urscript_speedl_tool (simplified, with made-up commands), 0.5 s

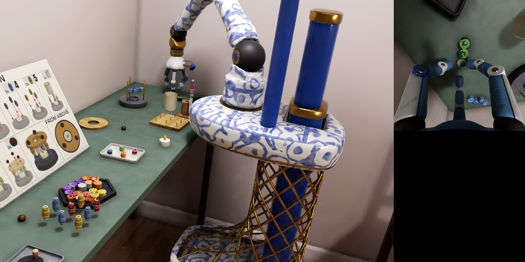R -46 577 1863, 1 100 0, -90 0 -43, 32, tips 0 -24 146, 21 12 147, -21 12 146. Base. Camera 1405, 4 39 92, 99 -10 0

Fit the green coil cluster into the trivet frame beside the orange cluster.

speedl(in_tool([0.002, 0.008, 0.016, 0.00, -0.01, 0.02]), a=5)
rq_move(198)
set_thumb([0.000, 0.000, 0.000])
set_index([0.000, 0.000, 0.000])
set_middle([0.000, 0.000, 0.000])
set_base([0.000, 0.000, 0.000])
